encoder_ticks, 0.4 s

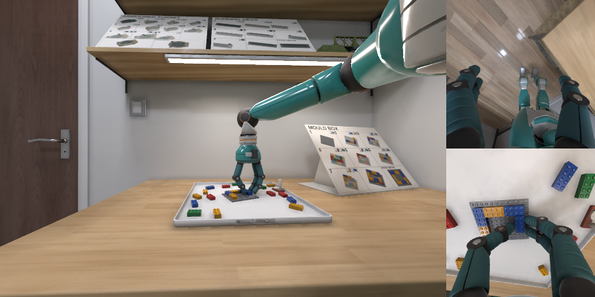R joints 111 106 -98 103 102 -73 132, 444 -482 27, -1 -1 -100, -40 -92 1, 16, tips 0 -18 146, 12 15 147, -12 15 146. L joints 138 69 -84 103 -63 95 -26, 470 156 219, 0 0 -100, 0 -100 0, 126, tips 0 75 145, 12 -74 147, -12 -74 147. Torso joints 384. Base. Head -46 0. Camera 158 -65 161, 70 -72 0, -72 -70 0
3309,3255,938,3218,3204,1212,3545,16,0,-18,146,12,15,147,-12,15,146,3616,2838,1087,3224,1328,3130,1754,126,0,75,145,12,-74,147,-12,-74,147,384,0,0,2048,1526,2047

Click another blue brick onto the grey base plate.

3310,3256,940,3218,3204,1209,3542,22,0,-20,146,12,18,147,-12,18,147,3616,2838,1087,3224,1328,3130,1754,126,0,75,145,12,-74,147,-12,-74,147,384,0,0,2048,1528,2047
